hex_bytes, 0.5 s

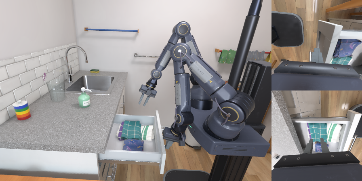R 61 493 943, -38 91 -16, 93 38 -4, 26. L 197 614 664, -22 96 18, -97 -23 4, 0. Base. Camera 1451, 1 39 92, 100 -3 0

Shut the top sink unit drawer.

800800800800800800C4281A7E0880800800800FE4800800800
